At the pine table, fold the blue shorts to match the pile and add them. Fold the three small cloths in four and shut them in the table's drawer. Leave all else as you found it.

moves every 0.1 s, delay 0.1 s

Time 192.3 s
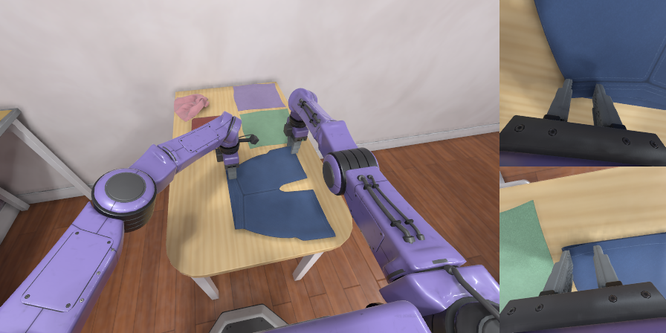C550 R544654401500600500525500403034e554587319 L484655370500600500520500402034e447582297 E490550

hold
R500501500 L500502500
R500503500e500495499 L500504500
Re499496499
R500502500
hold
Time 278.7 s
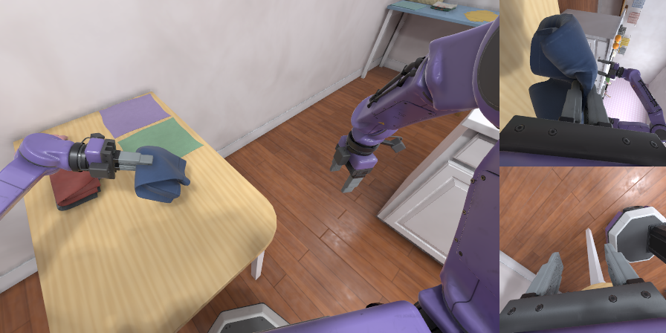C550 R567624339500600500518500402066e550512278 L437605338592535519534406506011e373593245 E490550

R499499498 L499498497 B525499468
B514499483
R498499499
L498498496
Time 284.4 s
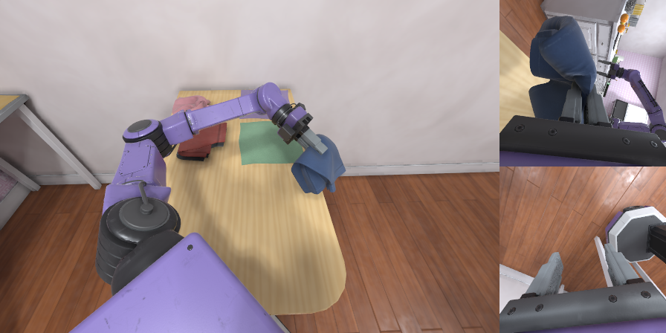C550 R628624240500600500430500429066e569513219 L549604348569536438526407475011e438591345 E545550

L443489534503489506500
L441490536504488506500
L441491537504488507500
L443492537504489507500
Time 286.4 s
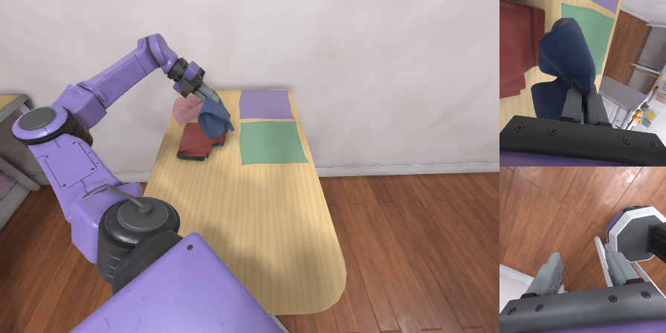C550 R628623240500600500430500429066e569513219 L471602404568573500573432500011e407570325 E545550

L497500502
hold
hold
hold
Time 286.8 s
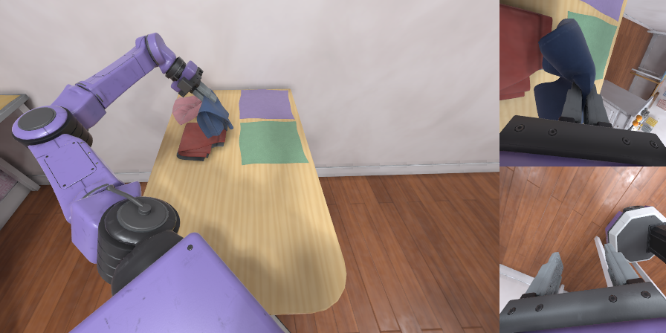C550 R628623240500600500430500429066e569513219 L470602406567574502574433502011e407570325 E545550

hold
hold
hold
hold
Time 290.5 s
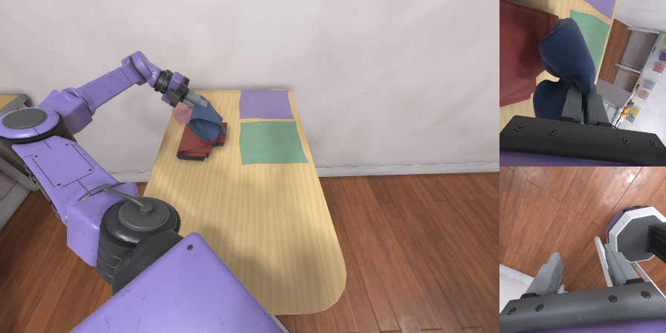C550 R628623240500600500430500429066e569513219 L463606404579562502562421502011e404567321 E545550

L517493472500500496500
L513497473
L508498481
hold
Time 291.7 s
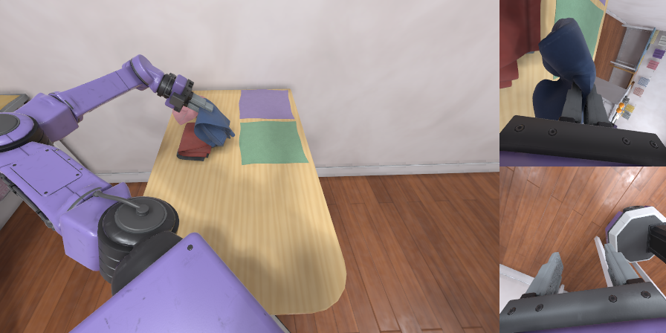C550 R628623240500600500430500429066e569513219 L469604394581559502559419502011e399565313 E545550

hold
hold
hold
hold
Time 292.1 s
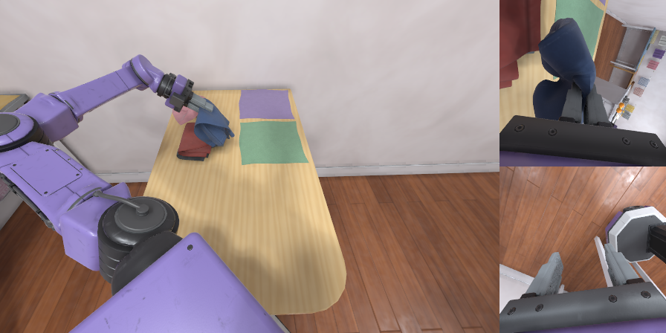C550 R628623240500600500430500429066e569513219 L469604394581559502559419502011e400565313 E545550

hold
hold
hold
hold
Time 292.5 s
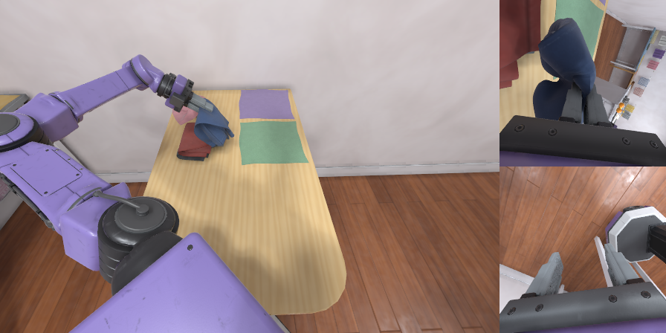C550 R628623240500600500430500429066e569513219 L469604394581559502559419502011e400565313 E545550

hold
hold
hold
hold
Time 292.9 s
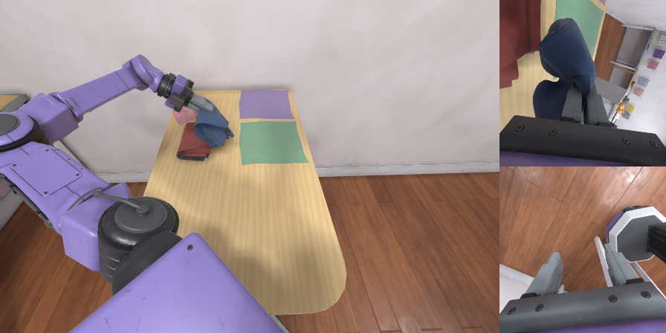C550 R628623240500600500430500429066e569513219 L469604394581559502559419502011e400565313 E545550

hold
hold
hold
hold
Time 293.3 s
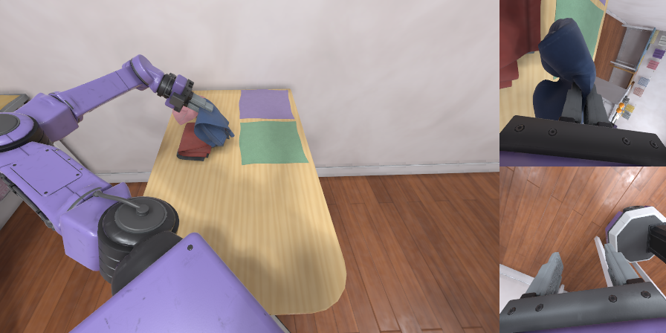C550 R628623240500600500430500429066e569513219 L469604394581559502559419502011e399565313 E545550

hold
hold
L500500499
L500503499
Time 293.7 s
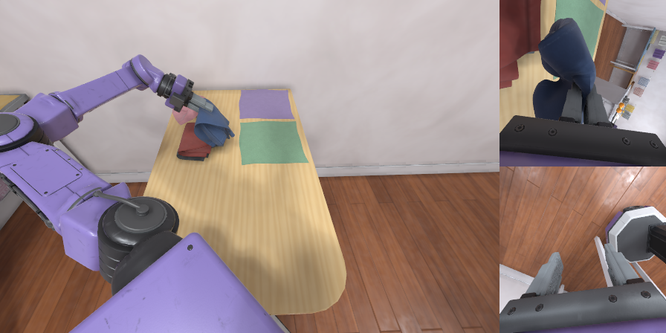C550 R628623240500600500430500429066e569513219 L469604394581559502559419502011e399565313 E545550

L499508498
L497514498e500498500
L495519497
L493521498500501500500
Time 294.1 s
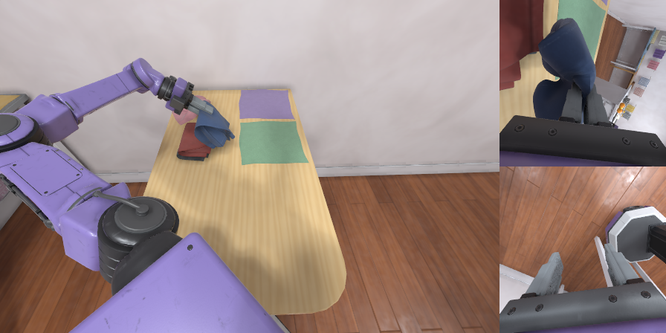C550 R628623240500600500430500429066e569513219 L468606394581559502559419502011e399565313 E545550

L491522498
L489521500
L487521500
L486520501
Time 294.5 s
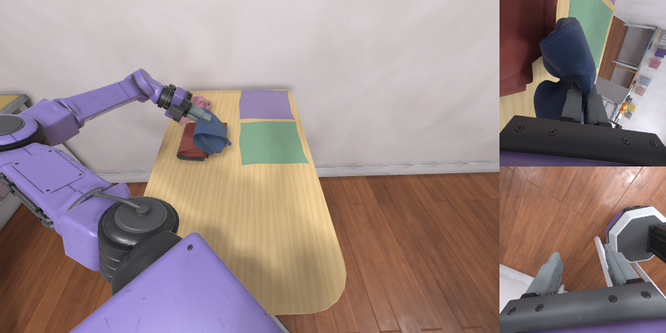C550 R628624240500600500430500429066e569513219 L465614394581559501559419501011e399565313 E545550

L485520502
L484518504
L484517505
L483517506
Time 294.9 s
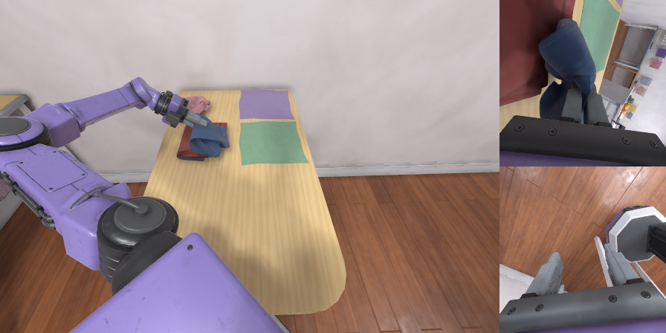C550 R628624240500600500430500429066e569513219 L461620394581559501559419501011e399567314 E545550

L484516507
L483515509
L483514510
L484511510
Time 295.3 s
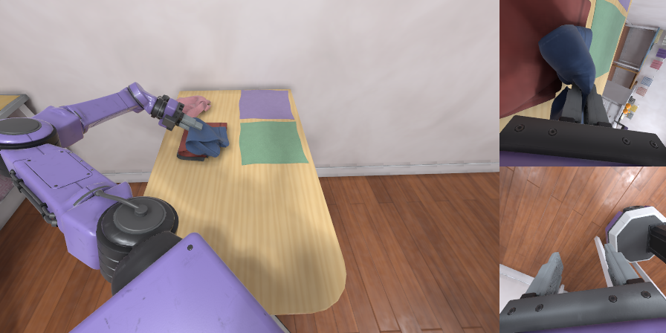C550 R628624240500600500430500429066e569513219 L455625397581559501559419501011e400569316 E545550

L487509508
L492505506
hold
L499501501
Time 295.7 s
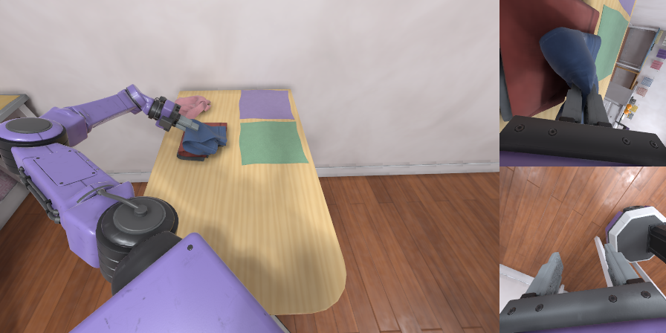C550 R628624240500600500430500429066e569513219 L452628399581559501559419501011e402570318 E545550

hold
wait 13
L497501501
L495502503
L491504506500500499500
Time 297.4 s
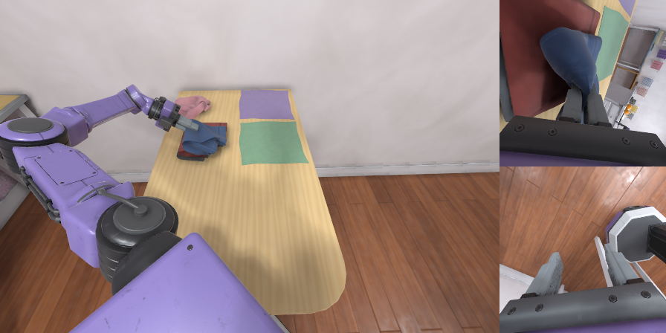C550 R628624240500600500430500429066e569513219 L451628400581559501559419501011e402571319 E545550

L489505508
L487507509501499499500
L486508508501499499500
L486509507
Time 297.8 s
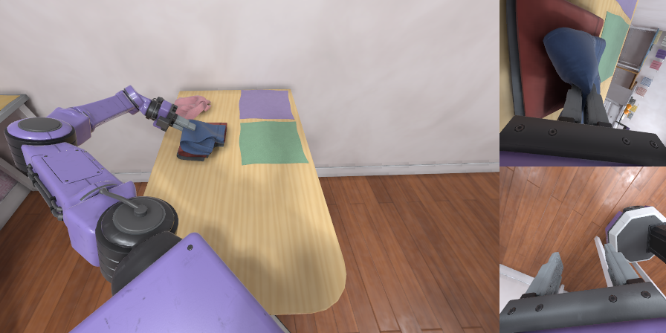C550 R628624240500600500430500429066e569513219 L447630402582558502558418501011e403572321 E545550

L486510506
L486510505500500499500
L487512505500500499500
L489510503
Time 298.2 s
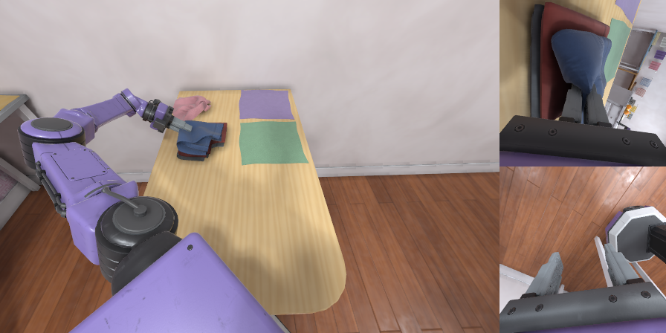C550 R628624240500600500430500429066e569513219 L443633404582557502557418501011e405574323 E545550

L491509502500499499500
L495506501
hold
L499501500500500500500
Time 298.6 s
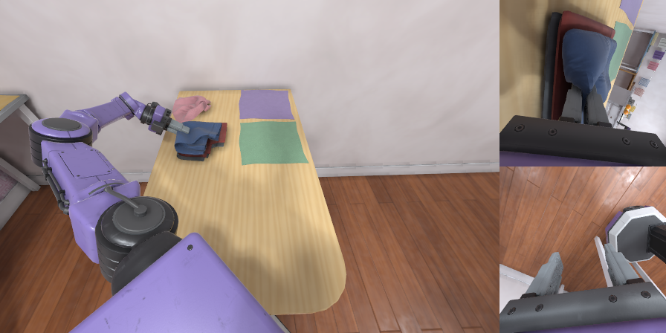C550 R628624240500600500430500429066e569513219 L440636404583556503556417501011e407575325 E545550

hold
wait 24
L501500501500500500516
L501501502499501500519
L495501501
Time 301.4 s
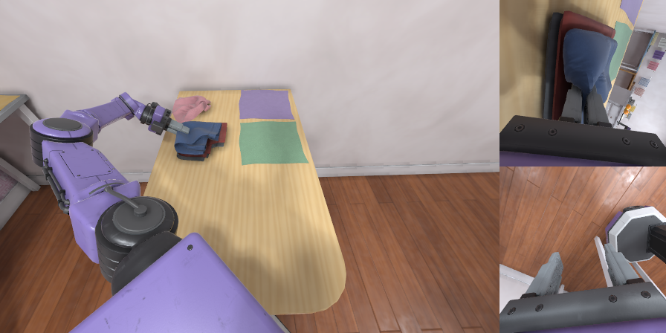C550 R628624240500600500430500429066e569513219 L440636404583556502556417501021e407576325 E545550

L486504501
L479503501
L475502500
L475500499500500502500
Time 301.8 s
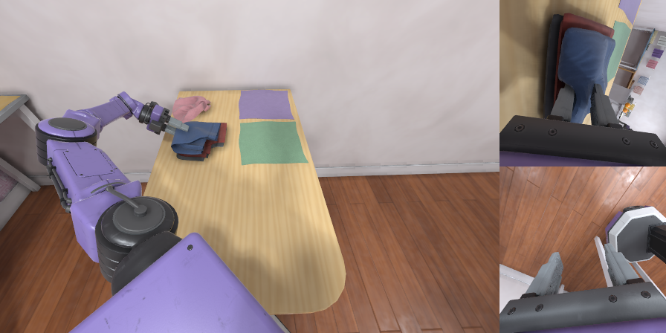C550 R628624240500600500430500429066e569513219 L438635405583555501555417501028e408577327 E545550

L477497499500500502500
L479495499500500502500
L480494499500500503500
L483494500
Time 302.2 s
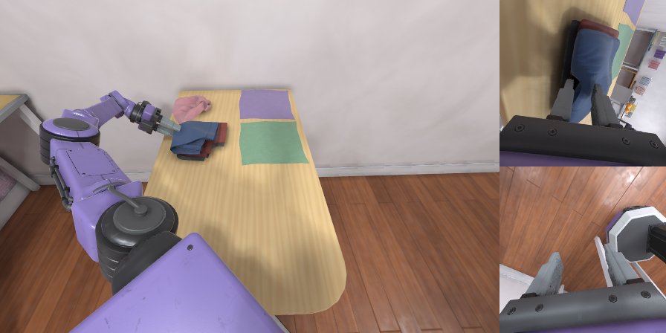C550 R628624240500600500430500429066e569513219 L430635404582557501557418501030e409577327 E545550

L486495500
hold
L496498500
hold
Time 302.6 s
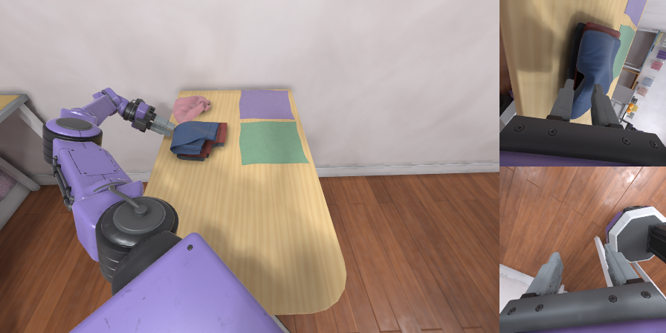C550 R628624240500600500430500429066e569513219 L426633404581558501558419501030e409577328 E545550

hold
hold
L501495500500500504500
L502489500500500507500
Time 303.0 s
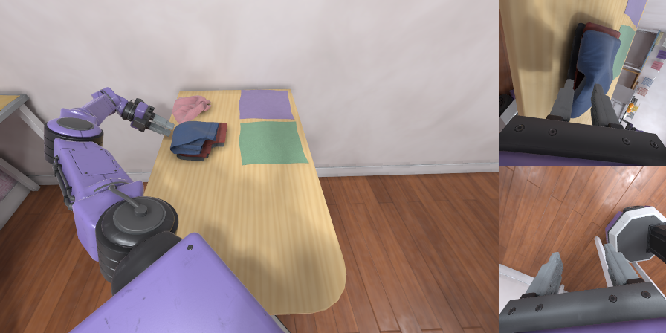C550 R628624240500600500430500429066e569513219 L425633404581559501559419501030e410578328 E545550

Re500501500 L503480500500500513500e487481485
L505474500500500517500
L507474500500500521500
L510476501500500522500
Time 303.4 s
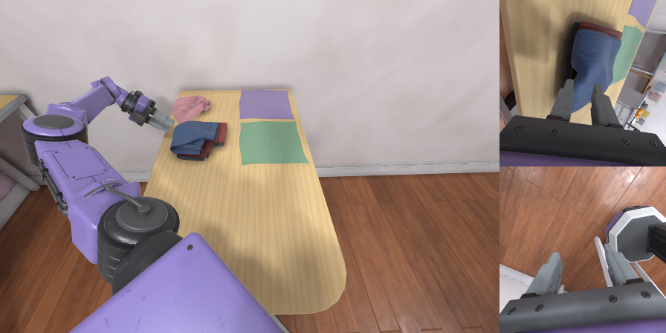C550 R628623240500600500430500429066e569513219 L426627404572569501569428502030e406573325 E545550

L512482501500500522500
L513488501500500522503
L516492501500500522500
L518494502500500523500
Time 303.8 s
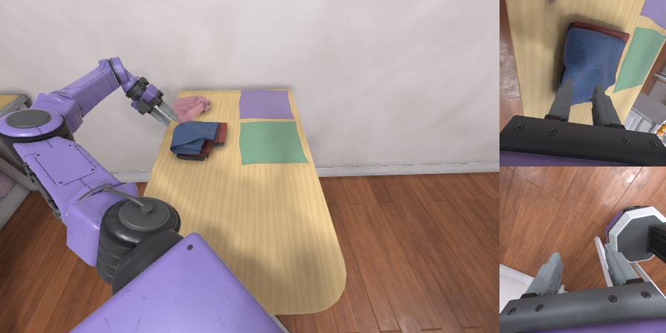C550 R628623240500600500430500429066e569513219 L430622405553585501585447502033e404568321 E545550

L522495502500500522500
L525496502500500522500
L528497502500500522500
L529497502500500522500
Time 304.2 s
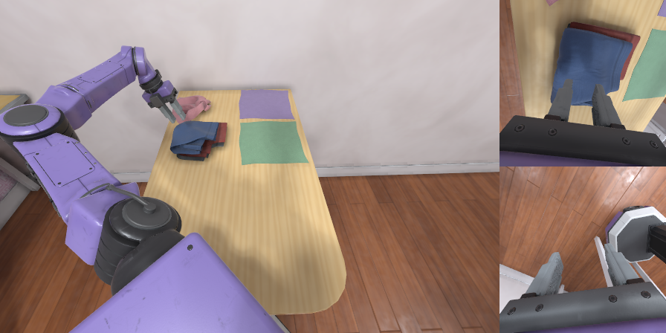C550 R628623240500600500430500429066e569513219 L437620405531595500595469502033e405566322 E545550

L527498502500500519500
L522499502500499515500
L514500502
L507500501
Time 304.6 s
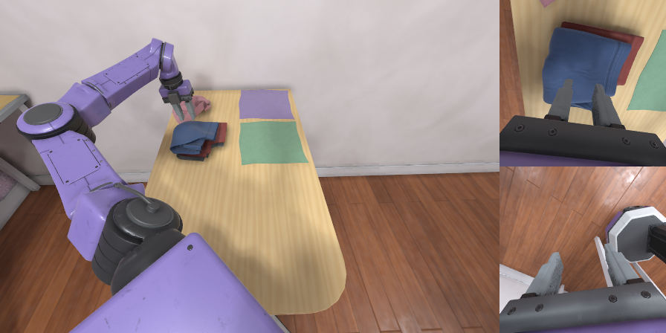C550 R628624240500600500430500429066e569513219 L445620406511599500599489502033e409569327 E545550

hold
hold
hold
L498505497500501502500e497503497
L496512494500501503500e496504497
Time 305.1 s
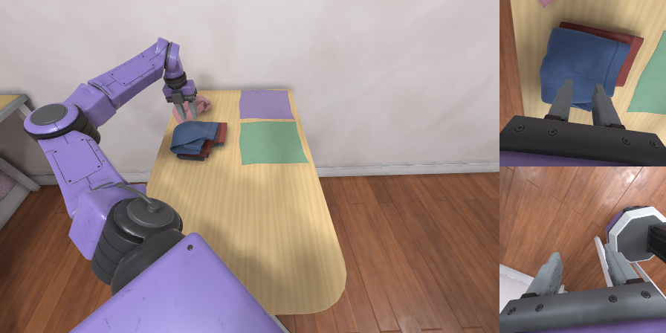C550 R628623240500600500430500429066e569513219 L446620406509600500600491503033e410570328 E545550

L493521490500501506500
L492526489500500507500
L493528490500500507500
L495526493500500505500
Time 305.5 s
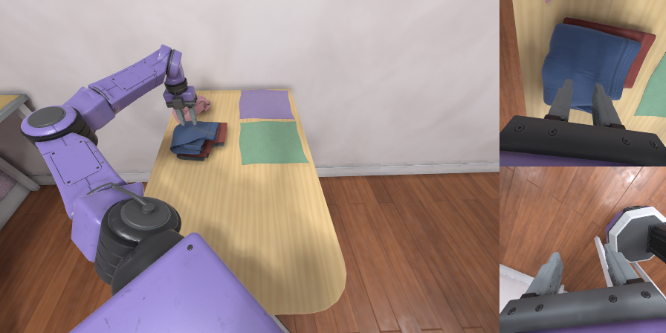C550 R628623240500600500430500429066e569513219 L444625404504600500600496502033e409570327 E545550

L496524496
L497521497
L498519498
L499516499
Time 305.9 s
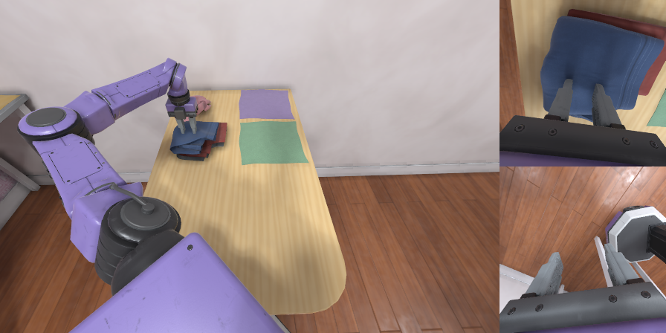C550 R628623240500600500430500429066e569513219 L443633402500600500600500502033e408571326 E545550

L500513499
L500509500
L500507500
hold
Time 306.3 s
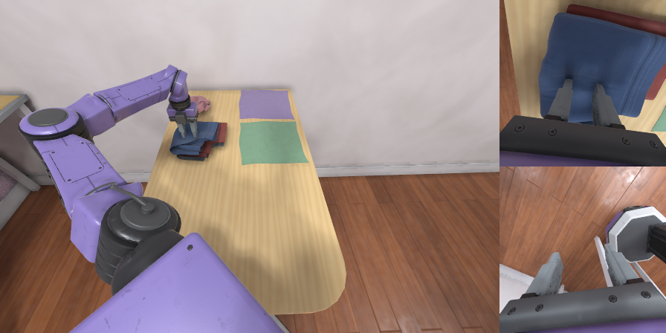C550 R628624240500600500430500429066e569513220 L443637402500600500600500502033e408571327 E545550

hold
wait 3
L501501501
L503500502
L507500503
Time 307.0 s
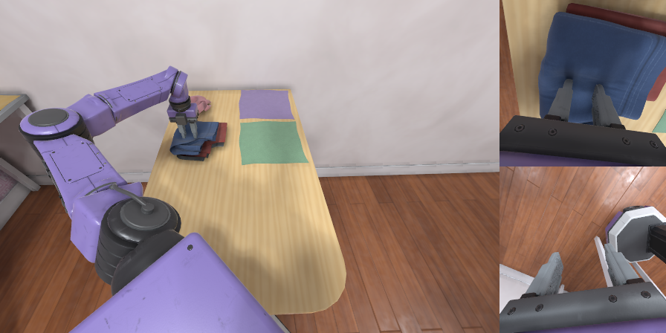C550 R628623240500600500430500429066e569513219 L443637402500600500600500502032e408571327 E545550

L510501504
L512501505
L513502505
L514501506
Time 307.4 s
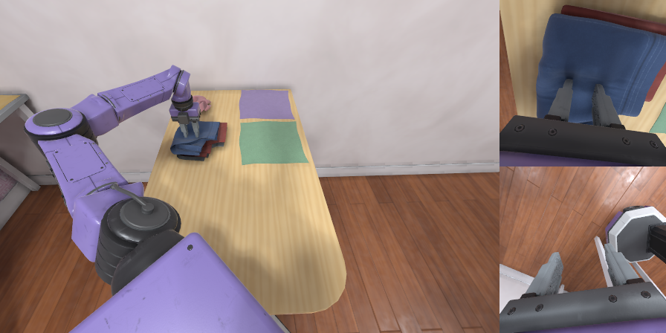C550 R628623240500600500430500429066e569513219 L445637403500600500600500502032e409572328 E545550

L514502506
L513501505
L510502504
hold
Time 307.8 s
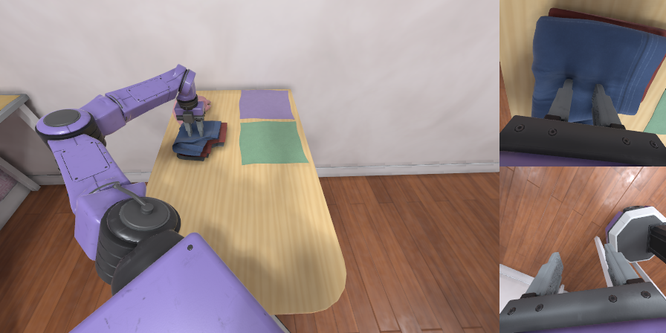C550 R628623240500600500430500429066e569513219 L449637404499600500600501502032e411574330 E545550

L504501502
hold
hold
hold
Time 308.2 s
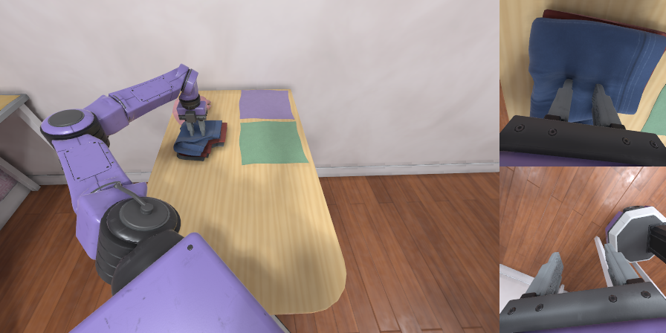C550 R628623240500600500430500429066e569513219 L450637405499600500600501502033e412575331 E545550

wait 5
L501493500
L501485501
L501476502
L499471504501500500500
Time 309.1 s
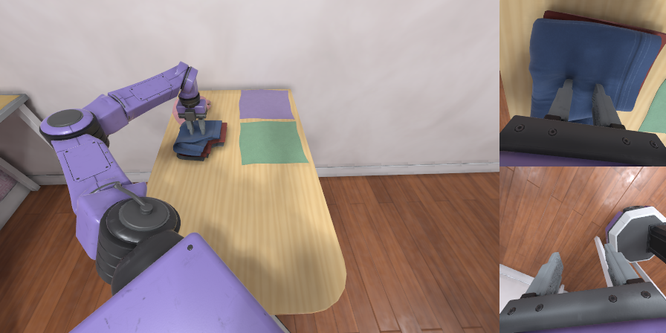C550 R628623240500600500430500429066e569513219 L450635405499600500600501502033e412574330 E545550

L493470509503500500500
L486473515504500500500
L476478523505500500500
L470483530505500500497
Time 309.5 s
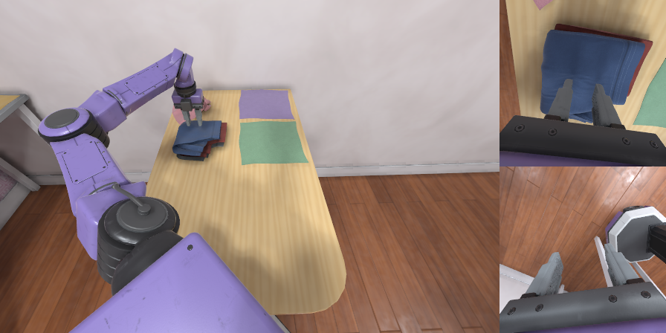C550 R628623240500600500430500429066e569513219 L448626408500600503600500502033e412574331 E545550

L469489531505500500500
L472493527504500501500
L481496518
hold
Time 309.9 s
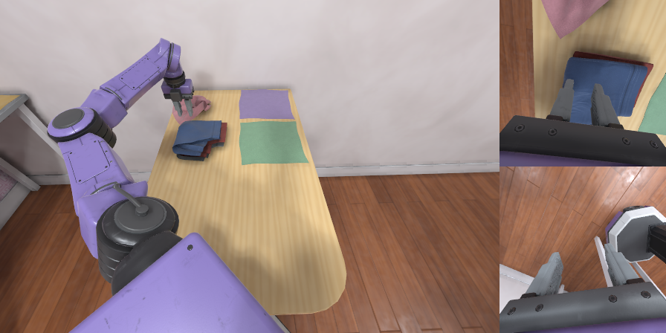C550 R628623240500600500430500429066e569513219 L438622417500600507600500502030e414575332 E545550

hold
L499500501501500500500
hold
hold
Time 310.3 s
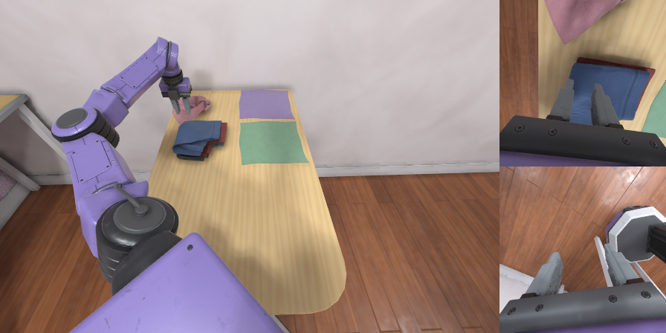C550 R628623240500600500430500429066e569513219 L437622418499600508600501502030e415576333 E545550

hold
L493501508502501500500
L485503517504502500500
L475507530507503499500
L469512538509504499500
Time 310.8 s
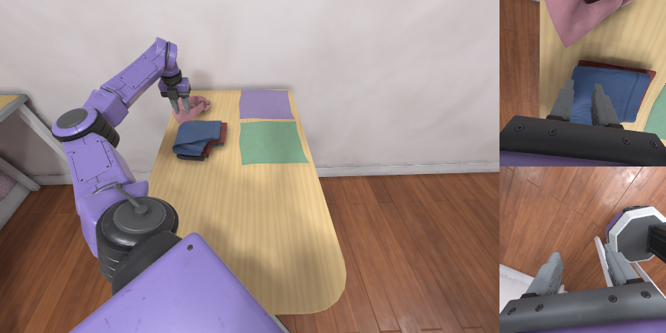C550 R628623240500600500430500429066e569513219 L435622420499599510600501501030e415576334 E545550

L471516540511505499500
L477520538511505500500
L486525533509504500500
L493531529
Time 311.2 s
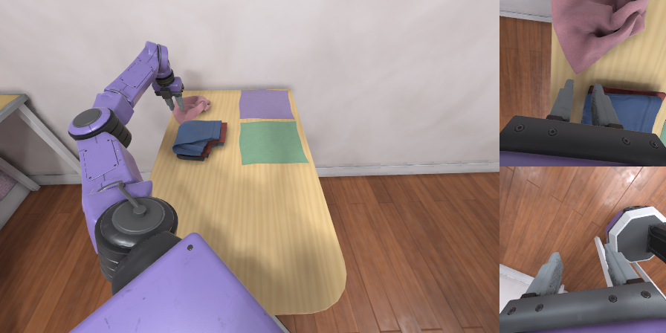C550 R628623240500600500430500429066e569513219 L426627432501598520600499496030e420578337 E545550

L498535523
L501537517
L501533510
L501527505
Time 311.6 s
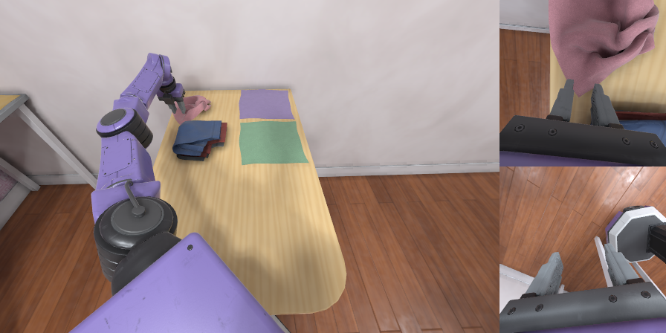C550 R628623240500600500430500429066e569513219 L424637440502597524600499494030e430582343 E545550

L500521502
L501517501
L500513500
L500509500
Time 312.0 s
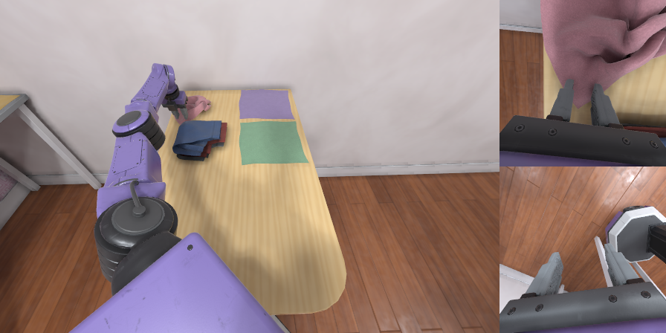C550 R628623240500600500430500429066e569513219 L424645441502597524600500494030e435585345 E545550

hold
L500501500
L500501500500500500497
hold
